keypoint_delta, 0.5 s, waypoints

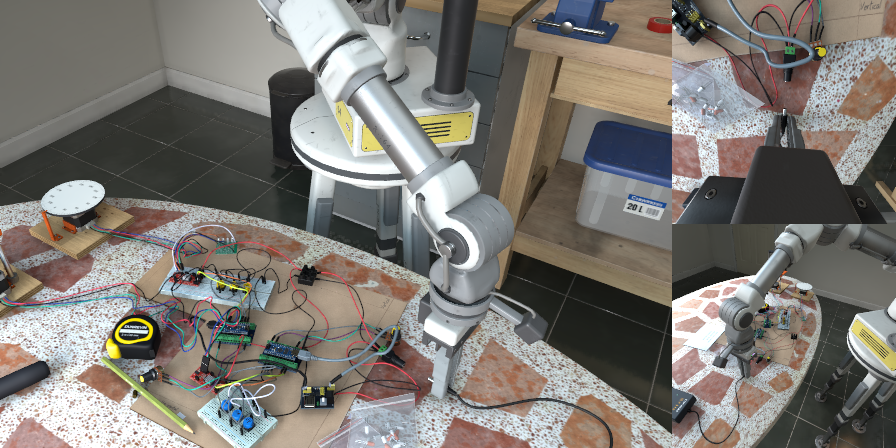R 140 609 455, 0 100 -1, 62 0 78, 8. Camera 625, 0 62 79, 100 -1 0

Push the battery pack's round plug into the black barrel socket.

R475505517506500508495499495
